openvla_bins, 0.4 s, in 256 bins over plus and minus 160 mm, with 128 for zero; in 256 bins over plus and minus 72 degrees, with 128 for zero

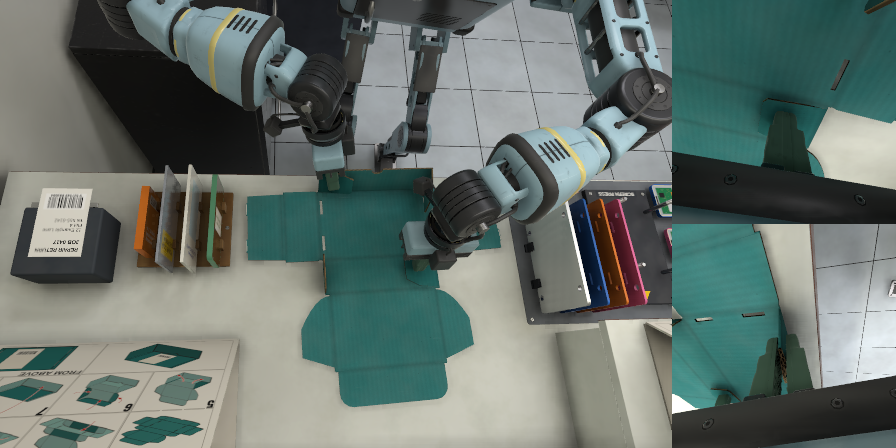R -6 -80 754, 10 55 83, -9 -83 55, 7. L 151 72 737, -13 48 87, 99 -3 16, 0. Base. Camera 724, 10 -32 -94

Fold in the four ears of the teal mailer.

128 128 128 128 128 128 1 130 125 121 128 128 129 0 128 128 128
